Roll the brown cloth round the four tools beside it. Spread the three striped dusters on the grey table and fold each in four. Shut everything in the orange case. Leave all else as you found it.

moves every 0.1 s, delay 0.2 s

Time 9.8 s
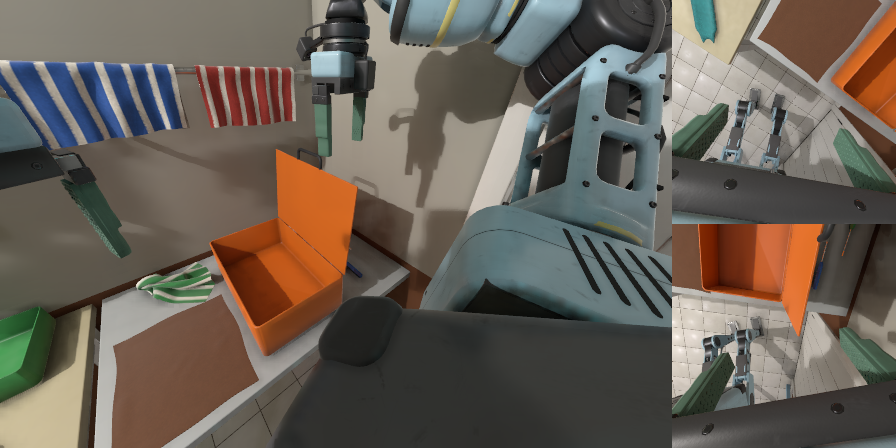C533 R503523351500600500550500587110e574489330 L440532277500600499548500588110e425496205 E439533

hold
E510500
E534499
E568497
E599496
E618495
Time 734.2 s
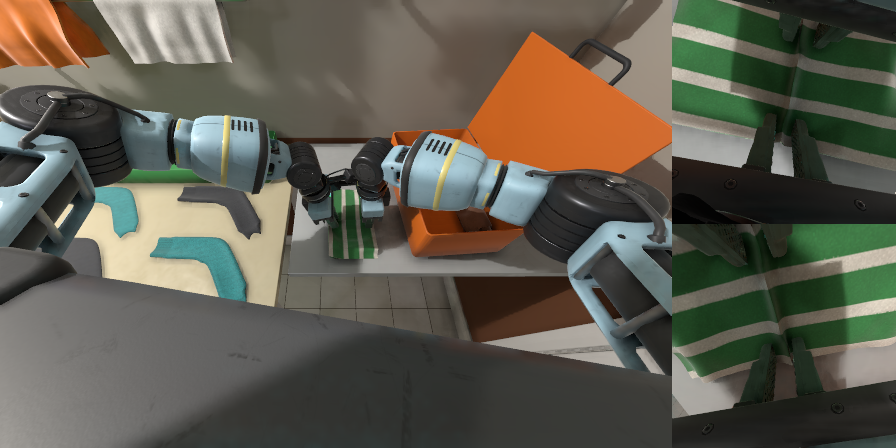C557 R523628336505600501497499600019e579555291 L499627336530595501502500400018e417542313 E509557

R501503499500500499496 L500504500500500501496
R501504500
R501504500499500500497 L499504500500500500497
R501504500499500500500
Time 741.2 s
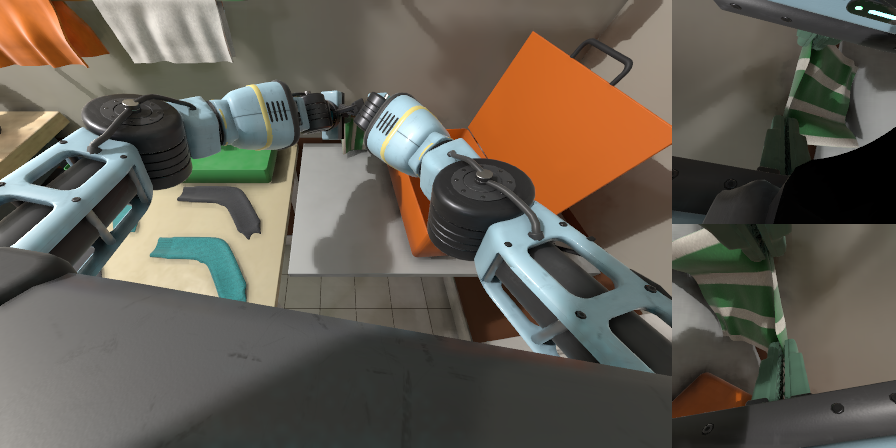C557 R532597409518555582499417556004e542552291 L509597410540551576501583444002e437546314 E509557

R500509493494500500500 L500508492495500500500
R499506490493500500500 L499506489493500500500
R500503487493501499500 L499505487492500499500
R501504486492501499500 L501505485492501499500
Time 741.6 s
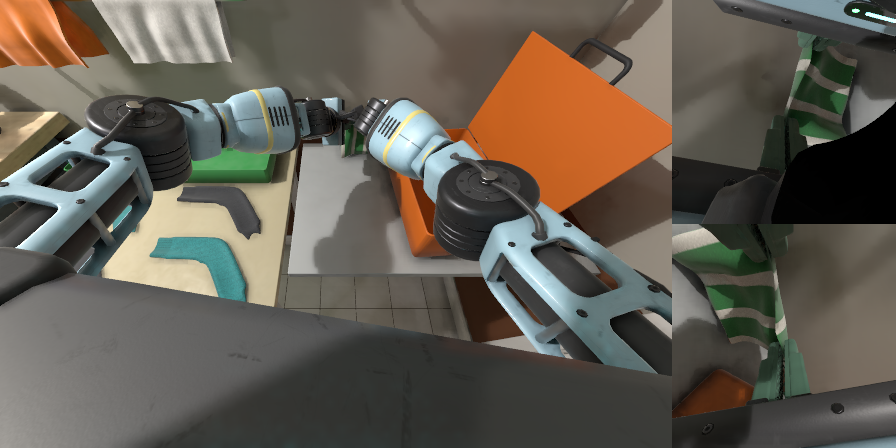C557 R532601406518561577499421562004e547551292 L509601406540556573502579439002e436545314 E509557

R500506484491500500500 L500507484491501500500
R500507483490500500500 L500508484491500500500
R500510482489500500500 L501510482490500500500
R500513480489500500500 L501513480489501500500
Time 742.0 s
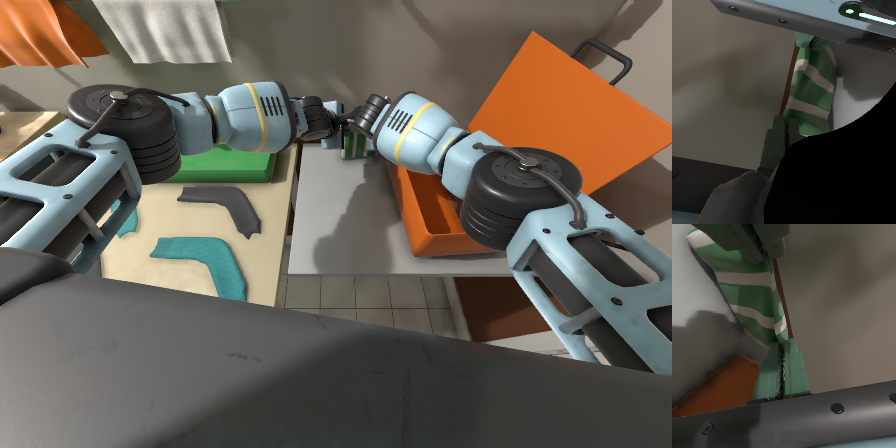C557 R532604399519570569498430571004e554549293 L509604400541564565502571429002e433542315 E509557

R500514479488501499500 L501514479488501499500
R500515479488501499500 L501515479488500499500e497499500
R499515479488500500500 L500515479488500499500
R500514479489500500500 L500515480489501500500
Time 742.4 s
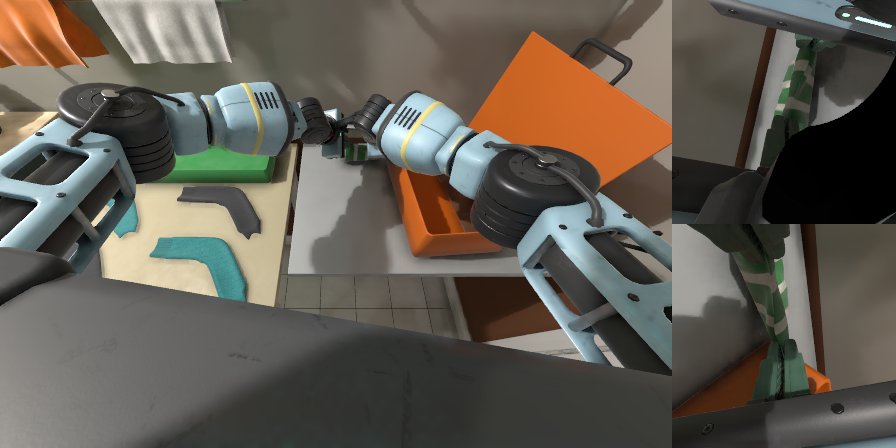C557 R532609390521580556498443582004e557549294 L509610391542574553502558418002e432542315 E509557

R501514480490500500500 L500515480490501500500
R500515480491500499500 L501515479491500499500
R500514481491501499500 L501514480492500499500
R500513481492501500500 L500515481492500500500
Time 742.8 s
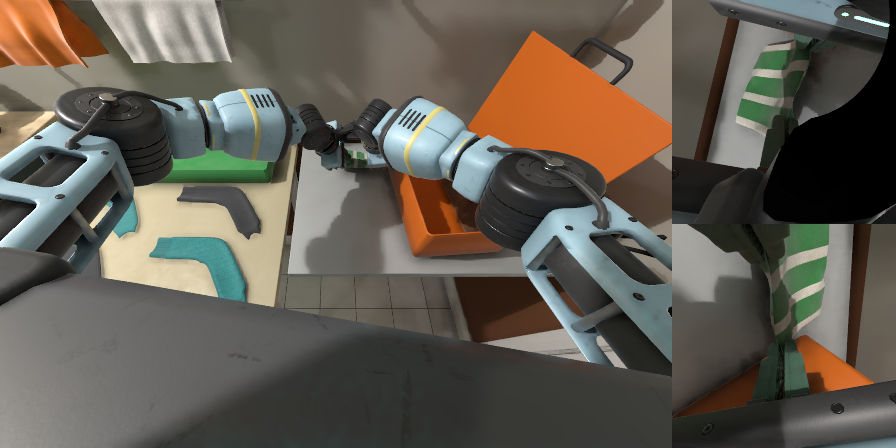C557 R532616381521587544498456590004e560550293 L509616382543580542502545411002e430544314 E509557

R500513482492500500500 L500514483492500500500
R501513484493500499500 L501513484493500499500
R500511487494500500500 L500511487494500499500e500503500
R500509490496500500500 L500510491495500500500
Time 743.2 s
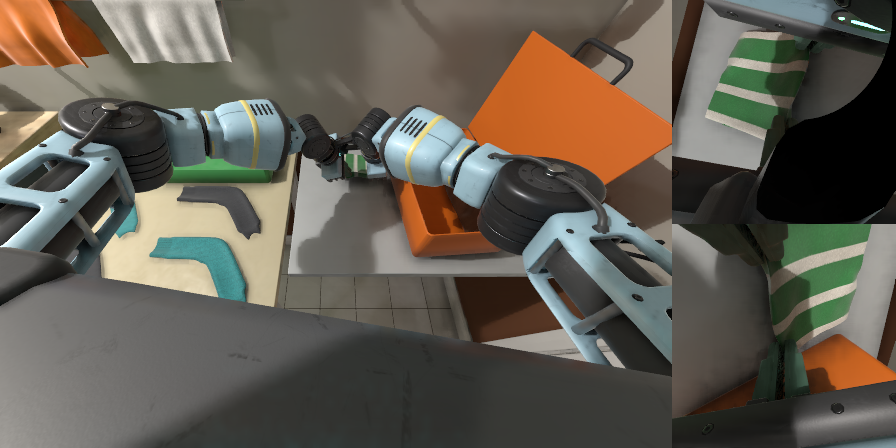C557 R532621374522592533498466594004e561553293 L509622374543584532502535406002e428547314 E509557

R500507493497500500500 L501506494497501500500
R500506496497500500500 L500506495498501500500
R500503498 L499503498499500500500
L500502499
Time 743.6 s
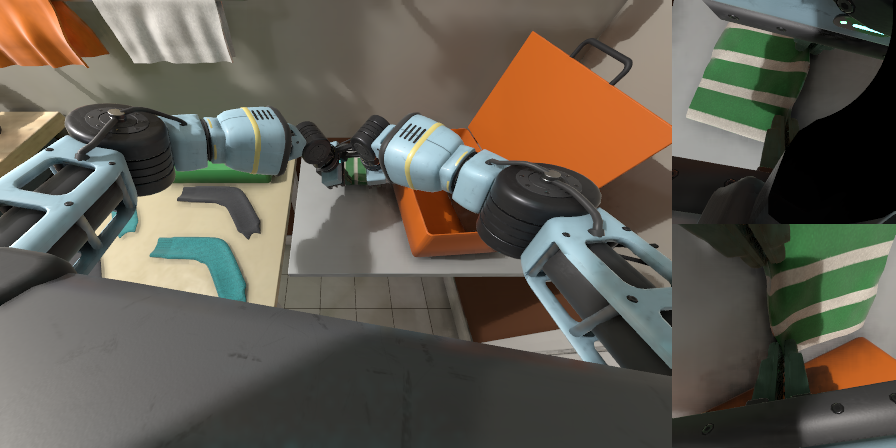C557 R532625371522593529498471596004e561554293 L509625371544585528502530405002e428548314 E509557

hold
hold
hold
R500500499500500500510 L500501498500500500510
R501499498500500500512 L500500497500500500514
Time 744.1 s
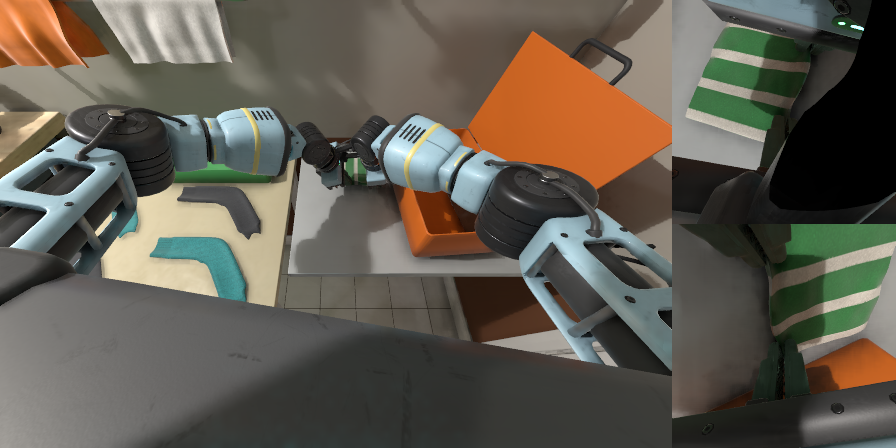C557 R532625370522593528498471596004e561554293 L509625371544586528502530405002e429548314 E509557

R501498497 L499499496
R500496495 L499496495
R500497493 L500497493
R500497492 L500498492
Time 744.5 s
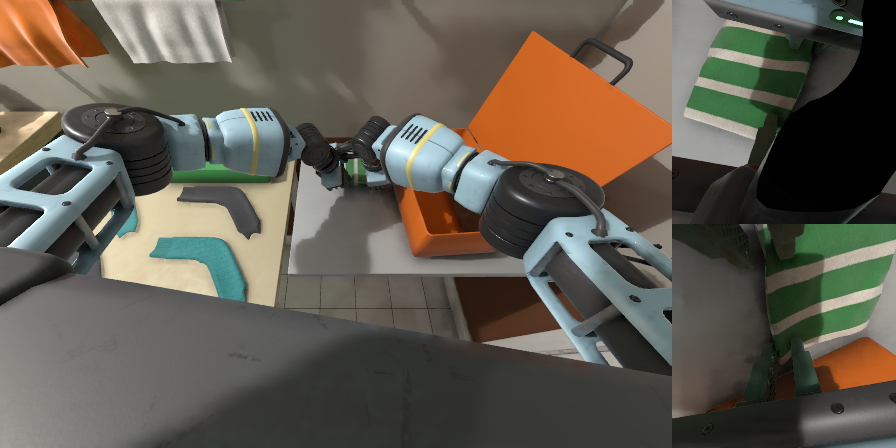C557 R532624369522593528498472596016e564554293 L509625369544586528502530405016e427547314 E509557

R501498491 L500499491
R500497491500500500503 L500497491500500500503
R500494492 L500494491
R500490493 L500491492
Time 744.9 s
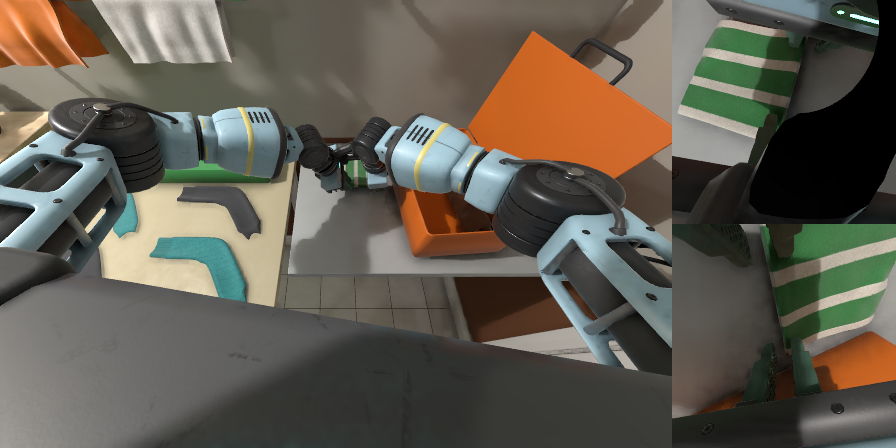C557 R533623365522593528498472596016e569553292 L509624366544586528502530405016e425545314 E509557

R500487494 L500488493
R501485493501500500500 L499486493
R502482491502500501500 L493483491501499501500e490483499
R505477488503500502500 L486482487503499503500
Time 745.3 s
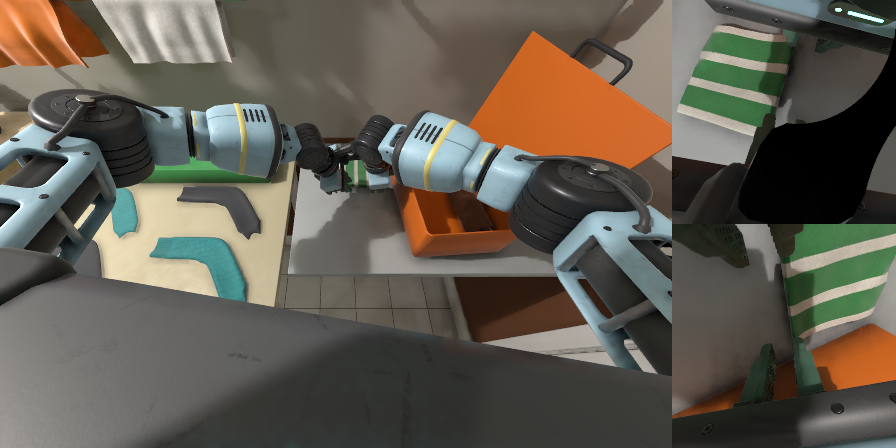C557 R533619362522593528498471596019e573550292 L509619363544585528502530405019e422542314 E509557

R507473485505499503503 L479480485505499504503
R508472482506498503500 L475480483506498505500
R509470482506499503500 L473479483506498505500
R508471482506499504500 L474480483506498505500
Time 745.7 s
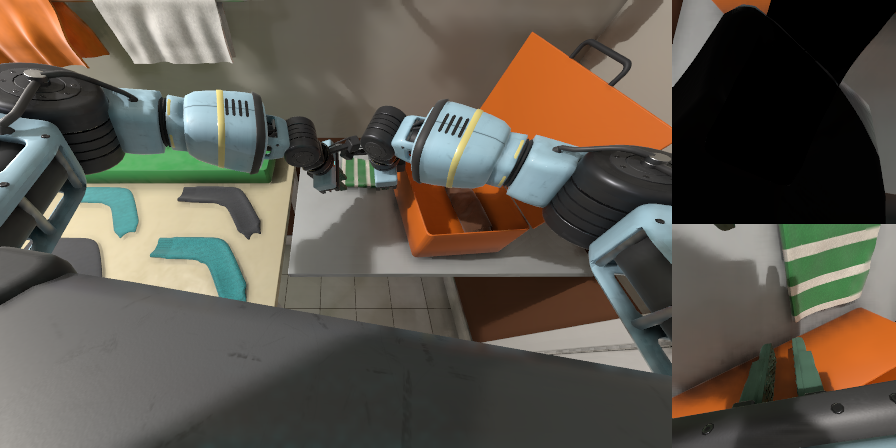C557 R535609356518592534498465594022e586544290 L502611357540586533502535406022e414533312 E509557

R509471482506498504500 L473480483506498505500
R509472482506498503500 L475480483506498505500
R507476486505499502500 L479484486505498504500e483486491
R504485490503500502500 L485489490503499503500
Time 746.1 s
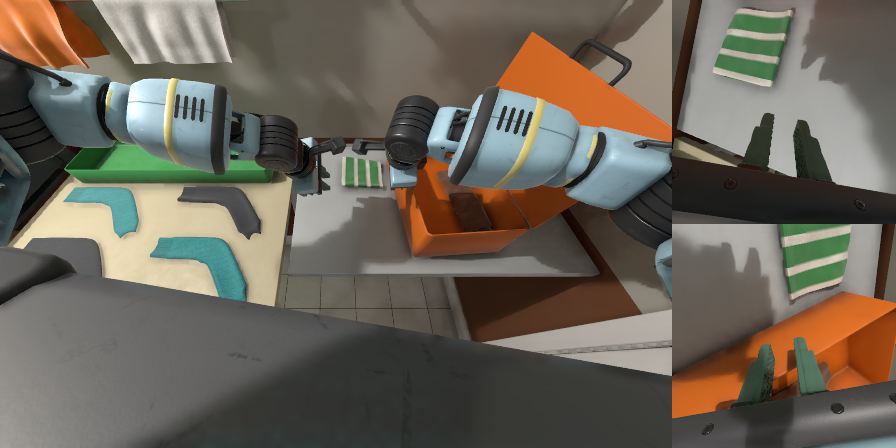C557 R539596347512589543498457590022e599539285 L491602349532585543503544410022e403527307 E509557

R502492495e507493496 L492495496
R501497499 L498499499500500501500
R501500501500500500500
hold
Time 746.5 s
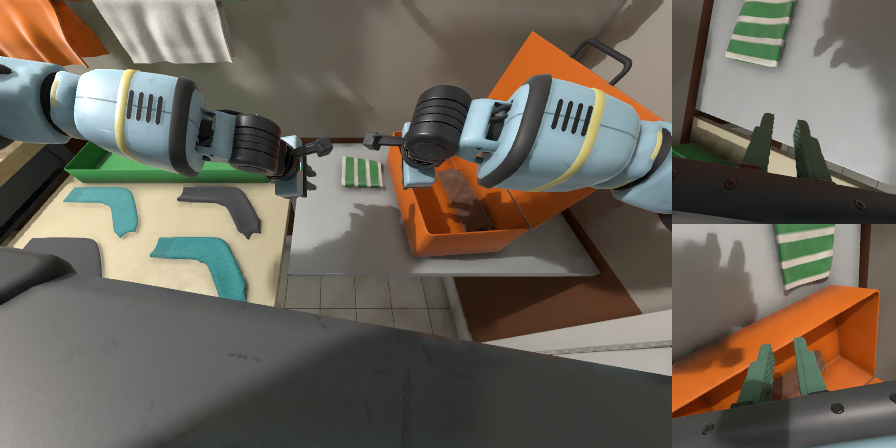C557 R540590344510588547499453588022e603537283 L485598346529584546502548412022e400524306 E509557

E499499
E497485
E492460
E486427
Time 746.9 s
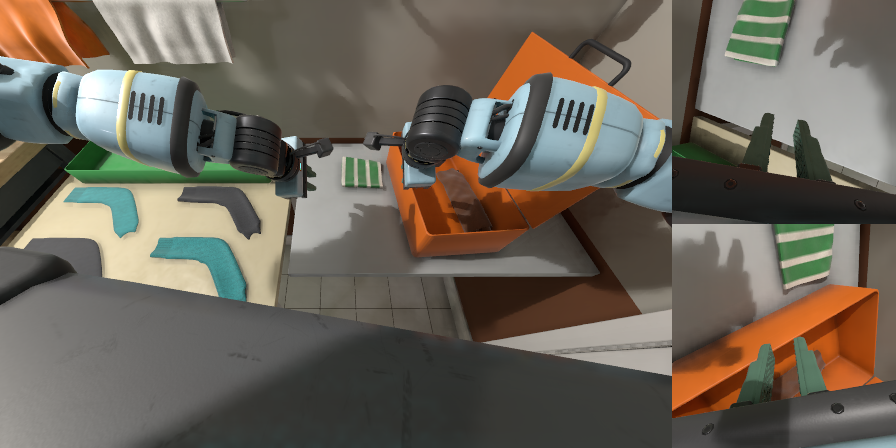C557 R540590344510588547499453588022e603537283 L485598346528584546502548412022e400524305 E509557

E481396
E476371
E473355
E472348
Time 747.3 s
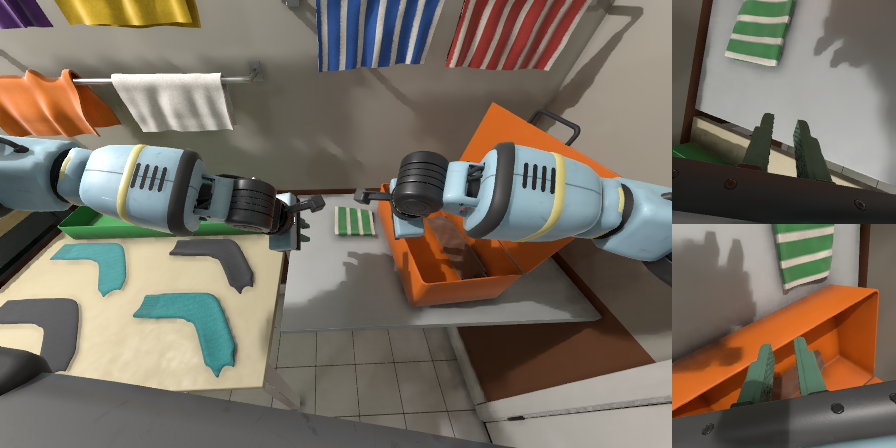C538 R533596341507588548493453588022e600543284 L479605339526584548507548412022e396531294 E506539

E473353
E476368
E480393
E486425
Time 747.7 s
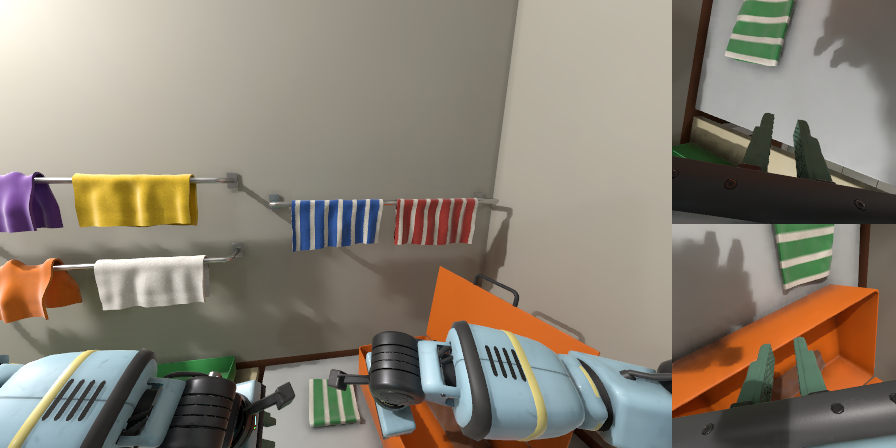C501 R520612340501588548483453586022e592559292 L466621333520584551518548414022e389546278 E499502

hold
hold
hold
hold
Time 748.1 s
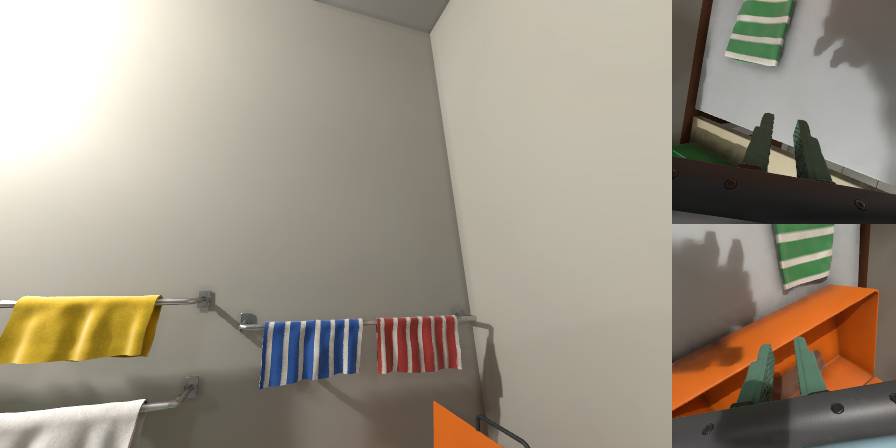C483 R513620344498588548478453585022e588567300 L459628333517584552523548415022e386554273 E496483

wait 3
E500505
E500525
E500557
E500591
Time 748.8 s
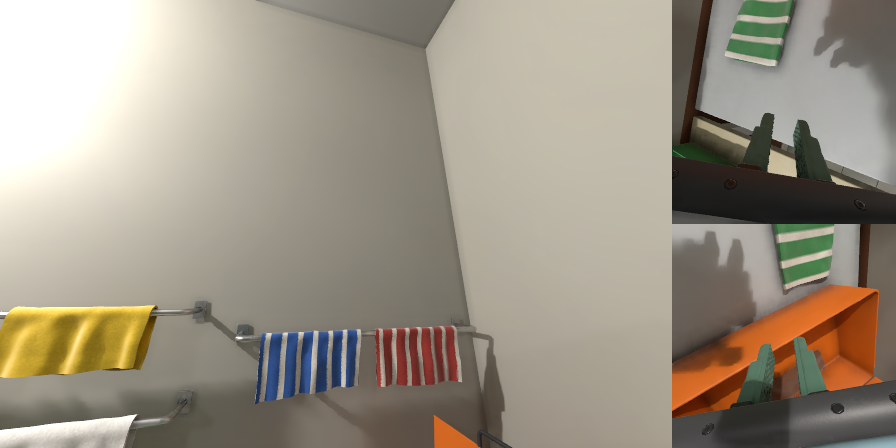C483 R513620344498588548478453585022e588567300 L459628332517584552523548415022e385554273 E495483

E500617
E500626
E500618
E500593
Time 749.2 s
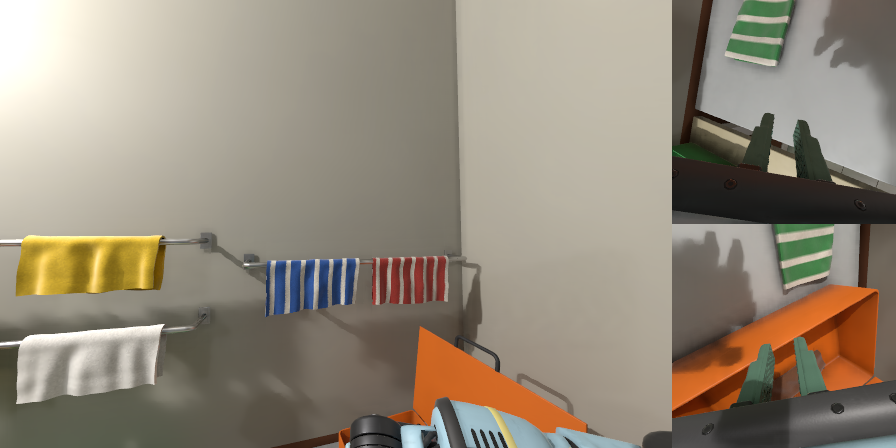C505 R513611341498588548478453585022e588557297 L459619330517584552523548415022e385545271 E495506

E500558
hold
hold
hold
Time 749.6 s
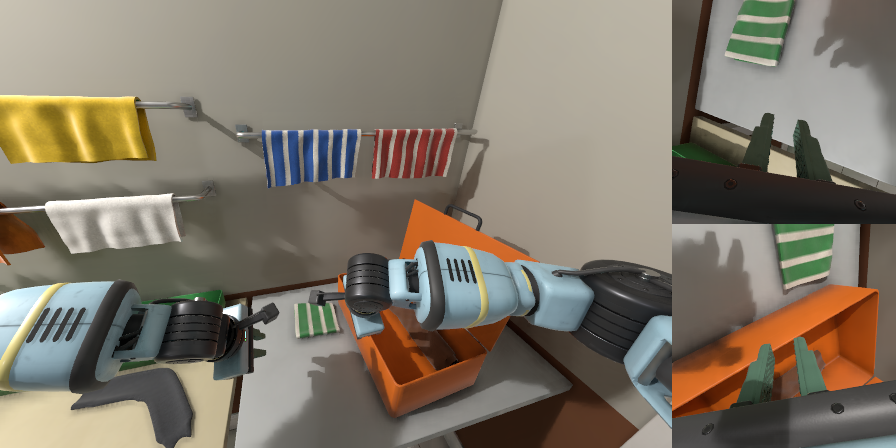C527 R513601343498588548478453585022e588548299 L459609331517584552523548415022e385535272 E495527

hold
hold
hold
R499497503502499501503 L500495503502499502503
R498492507505499502504 L500490507504498504500
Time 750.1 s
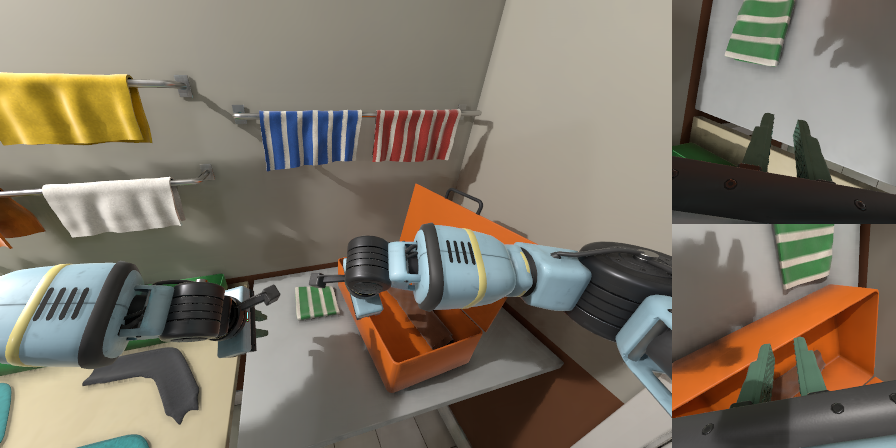C528 R513600343498588548478453585022e588547299 L459609332517584552523548415022e385535272 E495529

R498485512508499503500 L500483512507496506500
R497480517511498505500 L500478515510495508500
R496476520513498506500 L501473517512494509500
R496474521515498506500 L501471519513494510503
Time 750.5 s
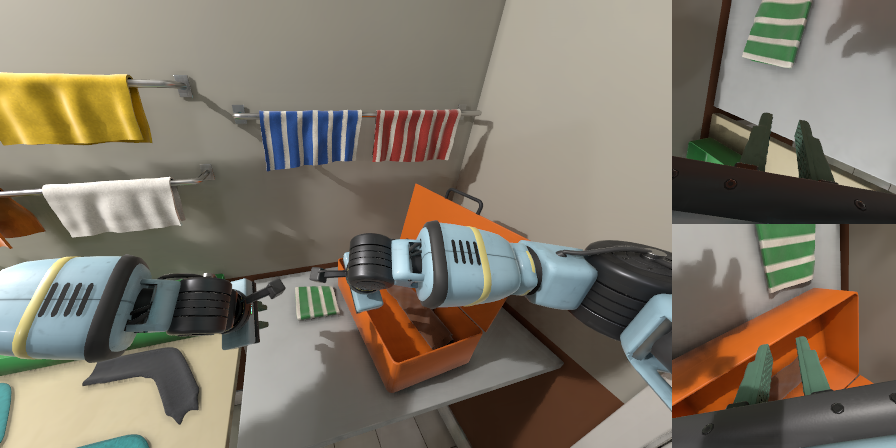C528 R512595348493582557478443579026e590546298 L459602336507579560522558422025e389532275 E495529

R497474521515498506500 L500470520513494511500
R497475521515497506504 L500471519513494511500e523486510
R496474522515497506500 L501471519514494510500e523485509
R497475521515498506500 L500473519514494510500e522487508
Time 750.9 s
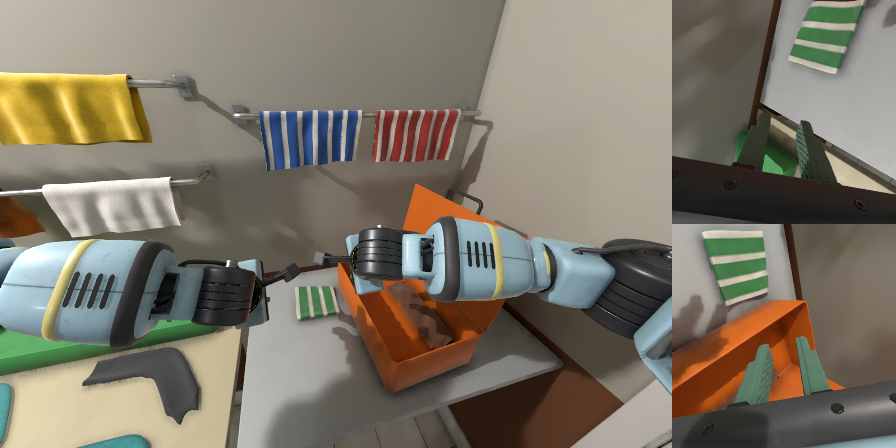C528 R510583357484566573482425564030e593545297 L459589345490566574518575436028e398526279 E495529

R498476521516499506500 L501474519515496508500
R499481520516499505500 L501479519515497507500
R500481521517500505500 L502479520517499506500
R501482521517500505500 L502480521517500505500
